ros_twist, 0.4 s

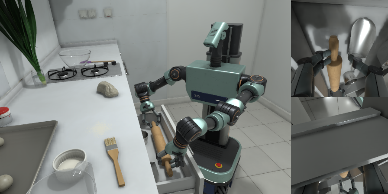R 430 -224 28, 28 52 -81, -64 73 24, 16, tips 0 -12 144, 12 19 146, -12 23 145. L 683 14 60, -2 -41 -91, 65 -70 30, 42, tips 0 30 145, 12 -28 147, -12 -28 146. Camera 1264 346 707, -73 -53 -44, -57 82 -5

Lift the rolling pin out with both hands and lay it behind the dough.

right_twist: {linear: {x: 0.000, y: 0.000, z: 0.000}, angular: {x: 0.00, y: 0.00, z: 0.00}}
right_gripper: {position: 0.001}
right_thumb: {thumb_x: 0.000, thumb_y: 0.000, thumb_z: 0.000}
right_index: {index_x: 0.000, index_y: 0.000, index_z: 0.000}
right_middle: {middle_x: 0.000, middle_y: 0.000, middle_z: 0.000}
left_twist: {linear: {x: -0.001, y: 0.000, z: -0.024}, angular: {x: -0.02, y: 0.01, z: 0.02}}
left_gripper: {position: 0.042}
left_thumb: {thumb_x: 0.000, thumb_y: 0.000, thumb_z: 0.000}
left_index: {index_x: 0.000, index_y: 0.000, index_z: 0.000}
left_middle: {middle_x: 0.000, middle_y: 0.000, middle_z: 0.000}
